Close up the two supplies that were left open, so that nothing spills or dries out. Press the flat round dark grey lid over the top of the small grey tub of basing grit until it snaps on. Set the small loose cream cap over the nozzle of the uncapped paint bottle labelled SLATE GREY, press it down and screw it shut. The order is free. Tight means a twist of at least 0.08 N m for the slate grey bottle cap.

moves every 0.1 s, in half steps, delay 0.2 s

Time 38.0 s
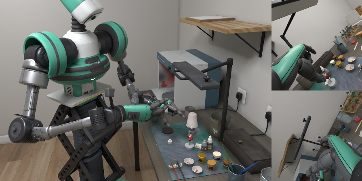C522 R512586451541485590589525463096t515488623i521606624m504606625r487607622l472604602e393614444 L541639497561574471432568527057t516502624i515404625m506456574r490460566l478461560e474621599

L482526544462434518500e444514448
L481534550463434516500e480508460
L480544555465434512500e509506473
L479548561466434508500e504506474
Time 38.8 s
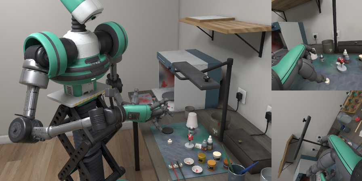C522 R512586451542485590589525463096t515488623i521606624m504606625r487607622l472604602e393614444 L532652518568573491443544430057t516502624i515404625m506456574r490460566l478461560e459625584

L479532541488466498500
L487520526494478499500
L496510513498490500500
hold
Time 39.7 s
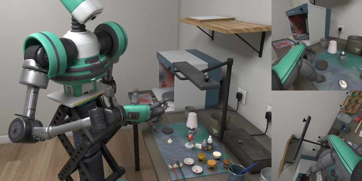C522 R512586451541485590589525463096t515488623i521606624m504606625r487607622l472604602e393614444 L527661530570571505471536411057t516502624i515404625m506456574r490460566l478461560e453624581

L519514517478478498500
L521518520474474498500
L523520520474474500500
L523520520474472500500e514502492
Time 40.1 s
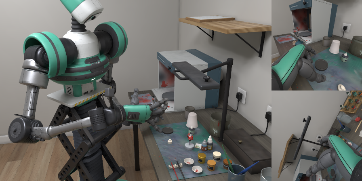C522 R512586451542485590589525463096t515488623i521606624m504606625r487607622l472604602e393614444 L530663533571571505482525405056t516501624i515405626m506456574r490460566l478461560e453624578

L523520522474472500500e524504500
L521522518478478498500e520504499
L520524514484484499500
L515526507490492500500
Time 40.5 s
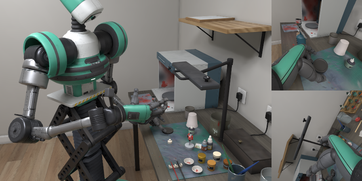C522 R512586451542485590589525463096t515488623i521606624m504606625r487607622l472604602e393614444 L535667537570571506501506400056t516501624i515405626m506456574r490460566l478461560e456625577

L512526502
L506520501
L502510500
L500504500
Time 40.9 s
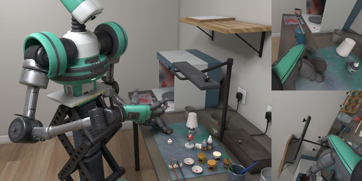C522 R512586451542485590589525463096t515488623i521606624m504606625r487607622l472604602e393614444 L538673538570571505507500400056t516501624i515405626m506456574r490460566l478461560e457625576

hold
hold
hold
L500502500
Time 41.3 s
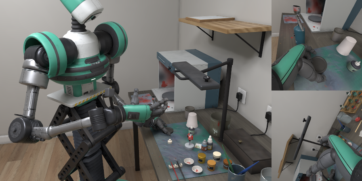C522 R512586451542485590589525463096t515488623i521606624m504606625r487607622l472604602e393614444 L538674538570571505506500400056t516501624i515405626m506456574r490460566l478461560e457625576

L500504500
L500504500
hold
hold
L502502500t499498500i499502500
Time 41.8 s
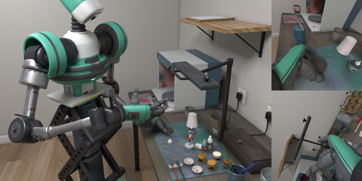C522 R512586451542485590589525463096t515488623i521606624m504606625r487607622l472604602e393614444 L538674538570571505506501400056t516501624i516405626m506456574r490460566l478461560e457625575

L504502503t500493501i500507501m500500499r500500499l501500499
Lt500488501i500512501m500500497r500500497l501500497
L504502503t500484501i500517501
L502502500t500486500i500515500m500500497r500500497
Lt500489499i500513499m500500497r500500497l501500497
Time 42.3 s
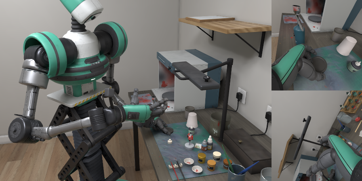C522 R512586451541485590589525463096t515488623i521606624m504606625r487607622l472604602e393614444 L538674539570571505507501400042t516491625i516413626m506456572r490460564l479461557e457625575

L500498500t500490499i500513499m500500497
L502490498t500488499i500514499m500500497r500500497
L505474497t500485498i500515499m500500497r500500497l500500498
L510458491m500500497l500500498
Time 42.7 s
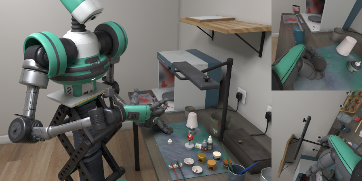C522 R512586451542485590589525463096t515488623i521606624m504606625r487607622l472604602e393614444 L538673538570571505506501400040t516490625i516415626m506456568r490460561l480461555e457625576

L520438477m500500497r500499497
L535424461500504500500m500500497l500499498e533504473
L550414446500506500500e559504465
L559410437500506498500e571502455
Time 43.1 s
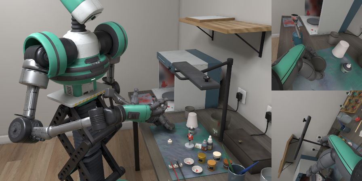C522 R512586451541485590589525463096t515488623i521606624m504606625r487607622l472604602e393614444 L542662534570571504506500400040t515490625i515415626m506456565r491459557l479461552e460626572

L561412439500506498500m500499499r499499499l500499499e570496449
L556424455500506500500e562494458
L543448495500502500500e533496483
L532476540500496500500r500498499l500499500
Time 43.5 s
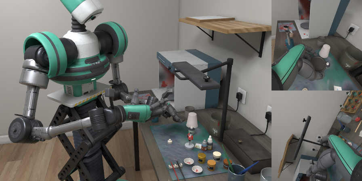C522 R512586451542485590589525463096t515488623i521606624m504606625r487607622l472604602e393614444 L554645522570571501502500400040t515490625i515415626m506456563r490458556l478459551e474625563

L516504586500492500500
L506524617500490500500
L502534632500488498500
L502534632500488498500e474496593
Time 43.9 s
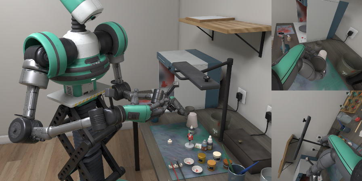C522 R512586451541485590589525463096t515488623i521606624m504606625r487607622l472604602e393614444 L558644536570571504506500400040t515490625i515415626m506455563r490457556l478458551e472626571

L500532620500488500500e481490586
L501528604500490500500e482488568
L501520575500492500500
L500512549
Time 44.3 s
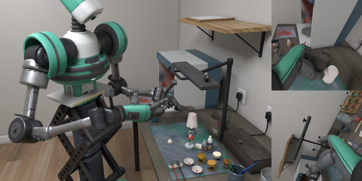C522 R512586451541485590589525463096t515488623i521606624m504606625r487607622l472604602e393613444 L559650561570571509513500401040t515490625i515415626m506455563r490457556l478458551e467624588

L498504522
L499500506502498500500
hold
hold
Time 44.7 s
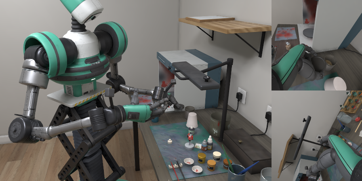C522 R512586451541485590589525463096t515488623i521606624m504606625r487607622l472604602e393614444 L559652567570571511515500401040t515490625i515415626m506455563r490457556l478458551e465624591

L510500502
L523500506
L545502512
L558502516
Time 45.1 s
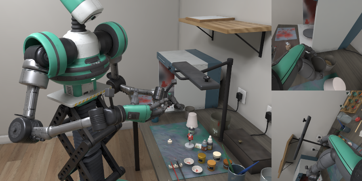C522 R512586451541485590589525463096t515488623i521606624m504606625r487607622l472604602e393614444 L561652568570571511516500401040t515490625i515415626m506455563r490457556l478458551e467624590

L562504517
L554508517e538498500
L538516515
L522518514
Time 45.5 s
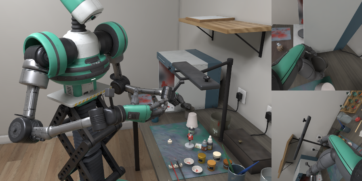C522 R512586451542485590589525463096t515488623i521606624m504606625r487607622l472604602e393614444 L573653571570571511516500401040t515490625i515415626m506455563r490457556l478458551e475624589

L512518510
L507514509
L507514507
L507514507
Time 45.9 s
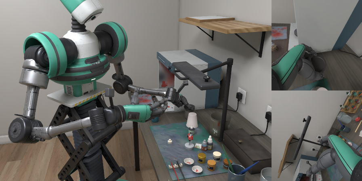C522 R512586451542485590589525463096t515488623i521606624m504606625r487607622l472604602e393614443 L576656574570571511516500401040t515490625i515415626m506455563r490457556l478458551e477624589

L505512505
L503510505
hold
hold
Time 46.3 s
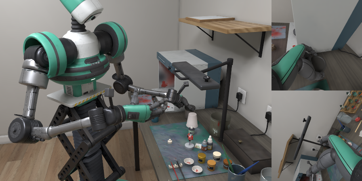C522 R512586451541485590589525463096t515488623i521606624m504606625r487607622l472604602e393614443 L577658575570570512516501401040t515490625i516415626m506455563r490457556l478458551e477624589

hold
L500504500t500489499i500511499
L500500500t500496500i500504500
L500492502t500501500i500499500
L500484502t500497500i499502500m500501511r500503510l501503509
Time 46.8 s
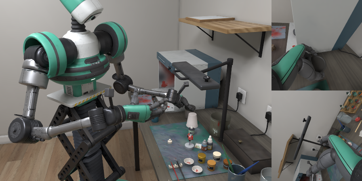C522 R512586451541485590589525463096t515488623i521606624m504606625r487607622l472604602e393614443 L577658575570570512516501401041t515491624i516415626m506455563r490457556l478458551e477624589

L500476502t500491500i499509500m500501510r500503509l501503507
L500476502t500484499i500516499m500500505r500501504l501501504
L500484502t501482498i501518498m500500497r500500497l501499498
L500494500m500500497r500500497
